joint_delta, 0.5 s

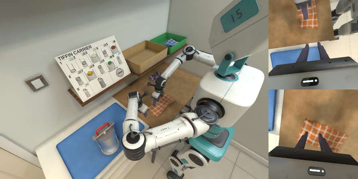R joints 95 0 -116 88 -89 65 77, 423 40 68, 8 -2 -100, 17 -99 3, 49. L joints 95 68 -105 116 -80 66 -46, 395 236 137, 0 -31 -95, -100 0 0, 40. Torso joints 390. Base. Camera 30 641 900, 54 -49 -69, -70 -71 -5

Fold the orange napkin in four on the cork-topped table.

R473409498408498518654500 L529540509538485562513500
